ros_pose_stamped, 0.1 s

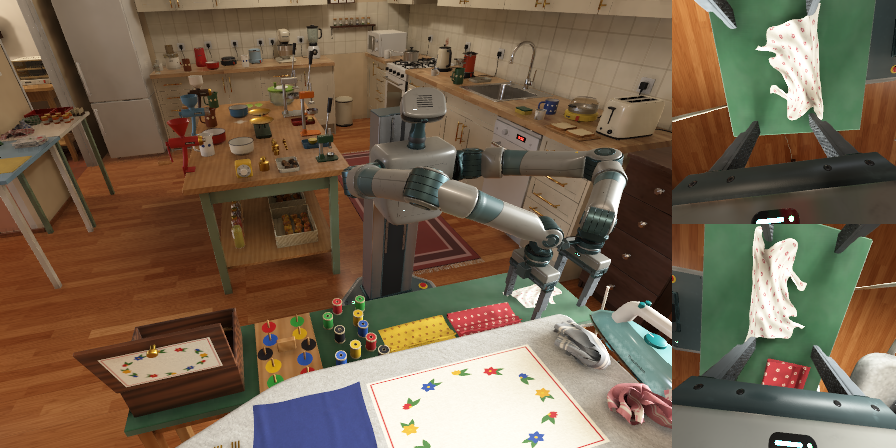R 615 96 819, 0 1 -100, 100 3 0, 103. L 616 268 818, 0 -1 -100, -100 -3 0, 92. Base. Camera 1226 -654 1633, -81 23 -54, 29 96 -3
right_pose: {position: {x: 0.6153, y: 0.0961, z: 0.8188}, orientation: {x: -0.697, y: -0.717, z: -0.003, w: 0.001}}
right_gripper: {position: 0.1030}
left_pose: {position: {x: 0.6156, y: 0.2677, z: 0.8184}, orientation: {x: 0.718, y: -0.696, z: 0.003, w: 0.004}}
left_gripper: {position: 0.0915}
base: {forward: 0.0000, left: 0.0000, turn_left: 0.000}

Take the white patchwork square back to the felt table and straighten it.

right_pose: {position: {x: 0.6116, y: 0.0981, z: 0.8270}, orientation: {x: -0.687, y: -0.726, z: -0.003, w: 0.001}}
right_gripper: {position: 0.0997}
left_pose: {position: {x: 0.6117, y: 0.2661, z: 0.8275}, orientation: {x: 0.704, y: -0.710, z: 0.003, w: 0.005}}
left_gripper: {position: 0.0885}
base: {forward: -0.0001, left: 0.0001, turn_left: 0.000}
